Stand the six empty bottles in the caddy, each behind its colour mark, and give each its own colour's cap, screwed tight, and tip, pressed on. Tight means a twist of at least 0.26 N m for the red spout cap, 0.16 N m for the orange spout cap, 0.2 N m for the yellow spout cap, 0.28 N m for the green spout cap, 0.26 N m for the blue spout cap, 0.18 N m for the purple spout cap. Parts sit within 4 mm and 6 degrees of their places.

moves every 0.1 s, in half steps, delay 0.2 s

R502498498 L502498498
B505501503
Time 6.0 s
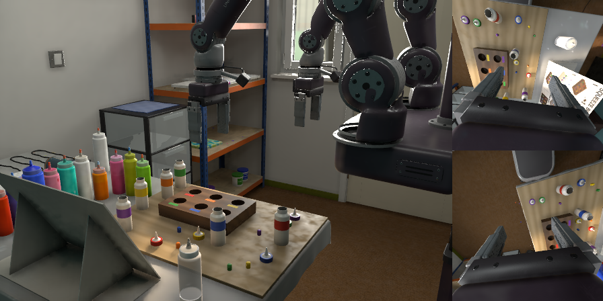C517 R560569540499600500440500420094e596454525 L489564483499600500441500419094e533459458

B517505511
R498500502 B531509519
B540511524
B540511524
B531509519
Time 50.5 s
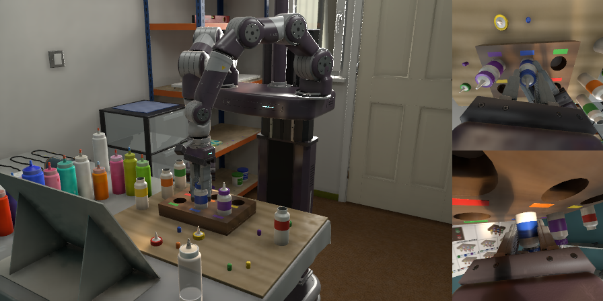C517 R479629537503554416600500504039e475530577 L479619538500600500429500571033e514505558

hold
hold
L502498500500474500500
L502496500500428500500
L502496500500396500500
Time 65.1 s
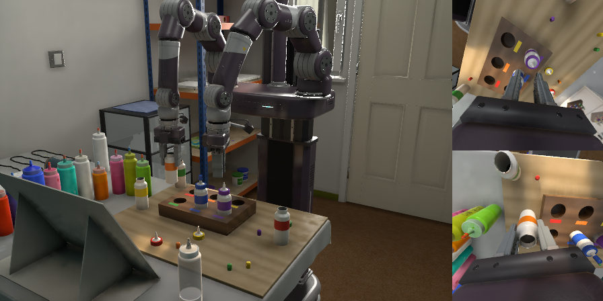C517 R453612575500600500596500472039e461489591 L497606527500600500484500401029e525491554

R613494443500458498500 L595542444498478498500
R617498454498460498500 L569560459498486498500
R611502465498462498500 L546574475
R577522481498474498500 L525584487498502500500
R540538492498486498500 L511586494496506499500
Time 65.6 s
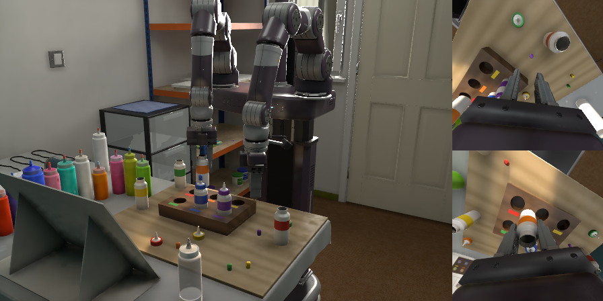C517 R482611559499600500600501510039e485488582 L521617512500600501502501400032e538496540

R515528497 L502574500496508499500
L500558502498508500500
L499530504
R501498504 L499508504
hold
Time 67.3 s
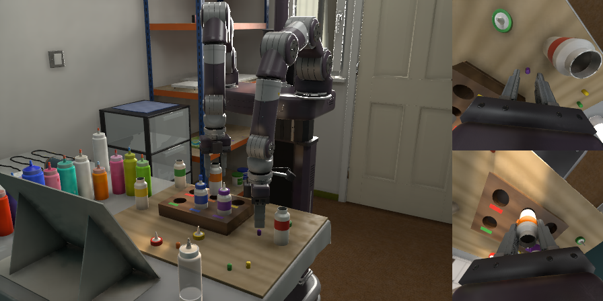C517 R490617556500600500598500519039e492494578 L523638511500600500497500400035e536516532

R502528502 L500518502
R502534502 L500506502498500502481
R499530504
R499520504
R500510502
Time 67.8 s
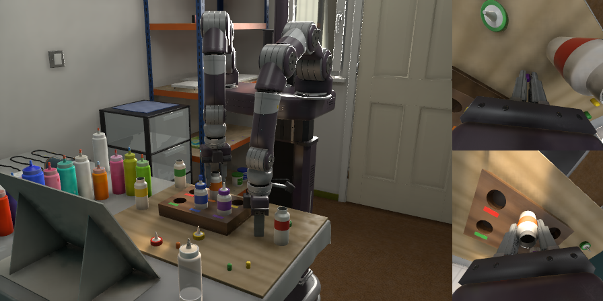C517 R490625556500600500598500519039e492501575 L523646510500600500497500400011e536523531

hold
hold
R500502502500500500517
hold
hold
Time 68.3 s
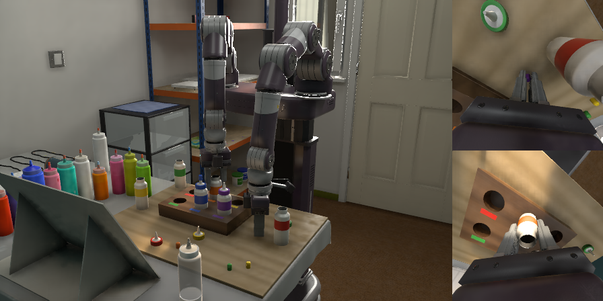C517 R490628556500600500598500519039e492503574 L523646510500600500497500400011e536523531

hold
hold
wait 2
R500466502498502500500 L494464507500502500500
R496432499496506499500 L483428513500506500500
R476410495496514499500 L462406525500514498500
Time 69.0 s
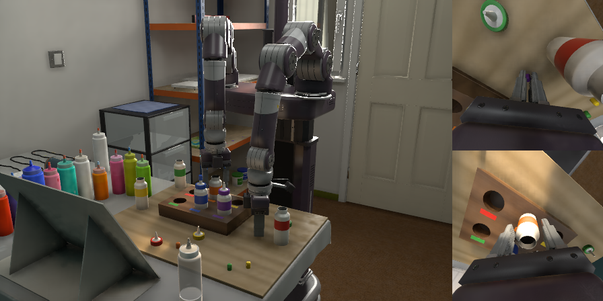C517 R490628556500600500598500519056e492504574 L523646510500600500497500400011e536523531

R449408488496522501503 L443396538500520498500
R417440475494532501500 L432392541502524500500
R392484468494538501497 L432394541502524500500
R381514464496540501500 L432394541502522498500
R379528463495538503500 L435402538502520498500
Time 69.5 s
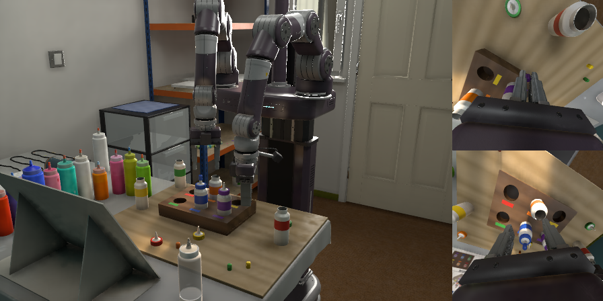C517 R480609553499600495600501503059e485488582 L512621517500600499483499401011e531501542

R380534466493536503500 L453448531502516500500
R382534466493534503500 L471492523502510500500
R383534464493532505500 L485506511502506500500
R381534464493530505503 L495502503
R381534464493528505500
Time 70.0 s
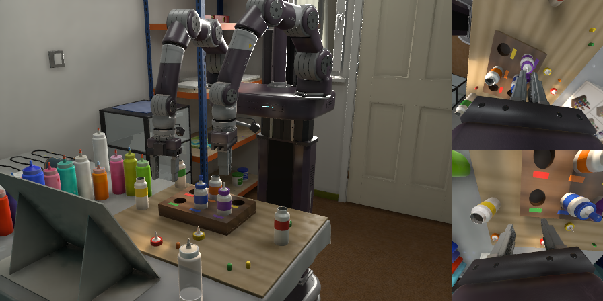C517 R448616543497600491595500469055e465500580 L497604526500600500467500405011e528490553

R382534466493526505494
R384534466493524505500
R394538468493522507500
R429546480493518507500
R463548491495512505500
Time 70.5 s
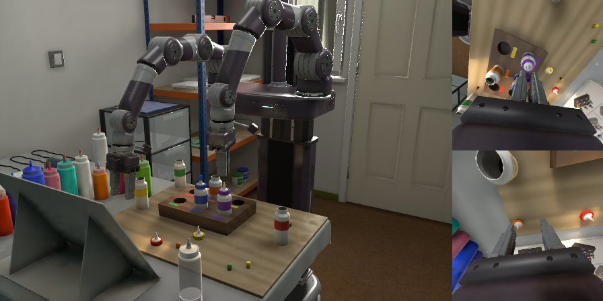C517 R415625533492599488584500446052e450522581 L497604527500600500466500406011e527490553

R486530497
hold
R502500502498500502500
hold
hold
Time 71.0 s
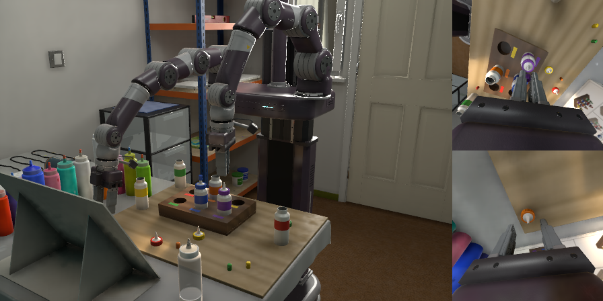C517 R405634530489598486579500438052e447538583 L497604527500600500466500406011e527490553

R502498500
hold
L504498501
hold
hold
hold
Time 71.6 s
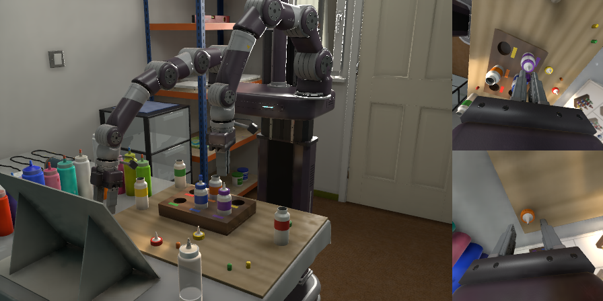C517 R405635530488598485579500438052e447538583 L497604527500600500466500406011e527490553

R504516501 L504516501
R506536501500500500494 L506532499
R504542501 L504530499
R502534502500500500493 L502522500
R504520503 L502518502
R502506502498500502481 L504516503
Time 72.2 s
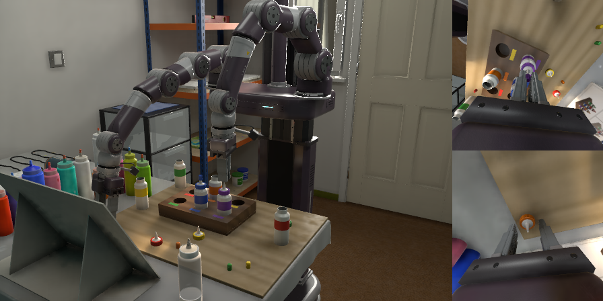C517 R405641529489598485579500438046e448546583 L497610526500600500466500406011e526494551

L504514503
L504514503500498500500
hold
L504512501
hold
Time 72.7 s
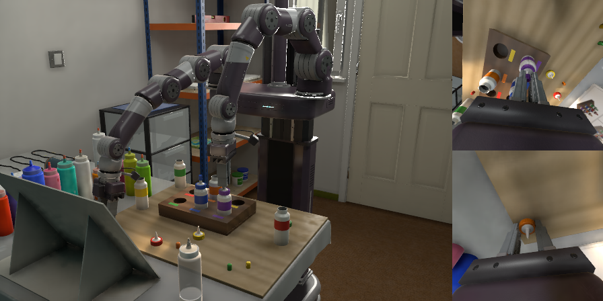C517 R405644530488598485579500438032e448550584 L497613526500600500467500406011e525496550

hold
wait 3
R504498499
hold
hold
hold
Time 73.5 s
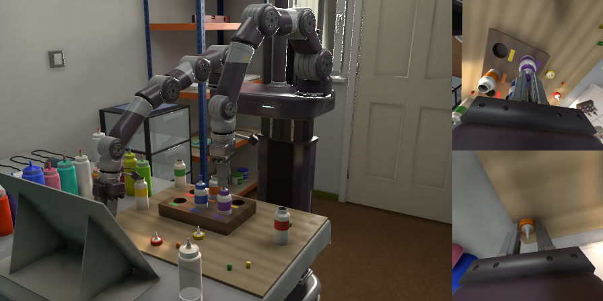C517 R405644530488598485579500438032e448550584 L497613526500600500467500406011e525496550

L505500503
L505488503
L502486502
hold
hold
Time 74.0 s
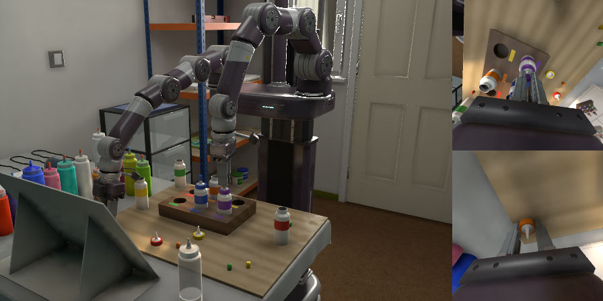C517 R405644529488598485579500438032e448550584 L497612526500600500467500406011e525495550

hold
L502504500
L502510500
L502510500
L504504503500500500515
L504500503
